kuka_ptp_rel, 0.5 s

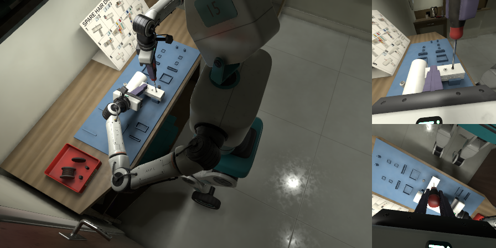R joints 109 26 -89 106 -71 95 -114, 389 -70 222, 0 0 -100, -25 97 0, 29. L joints 57 33 -71 91 -65 48 -63, 453 -67 85, -7 -89 -45, -100 8 0, 0. Torso joints 331. Base. Camera 3 500 1091, 16 -41 -90, -93 -37 0

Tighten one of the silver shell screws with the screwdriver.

R: PTP_REL {A1 6.19, A2 -0.41, A3 -6.87, A4 -0.02, A5 3.76, A6 -5.22, A7 61.10}
R: GRIP(0.2)
L: PTP_REL {A1 0.13, A2 0.01, A3 0.02, A4 0.05, A5 0.02, A6 0.06, A7 0.16}
L: GRIP(0.3)
SET_torso({t1 -1.4})
